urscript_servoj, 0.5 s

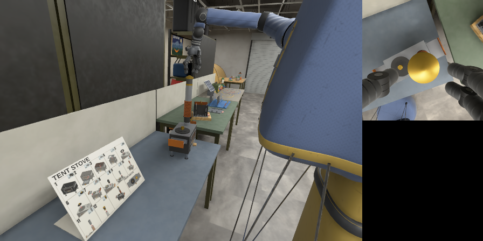R joints 139 67 -131 106 -84 9 -125, 697 -587 629, 16 -6 -98, -35 -94 0, 70, tips 0 -47 176, 15 45 178, -15 46 178. Torso joints 900. Base. Camera 182 664 721, 39 -85 -34, -90 -43 5
servoj([2.4245, 1.1748, -2.2934, 1.8552, -1.4658, 0.1628, -2.1902])
rq_move(138)
set_thumb([0.000, -0.047, 0.176])
set_index([0.015, 0.045, 0.178])
set_middle([-0.015, 0.046, 0.178])
set_torso([0.900])
set_base([0.000, 0.000, 0.0000])

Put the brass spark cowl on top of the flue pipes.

servoj([2.5996, 1.0981, -2.4312, 1.8312, -1.4656, 0.2751, -2.2028])
rq_move(136)
set_index([0.015, 0.046, 0.178])
set_middle([-0.015, 0.047, 0.178])
set_torso([0.899])
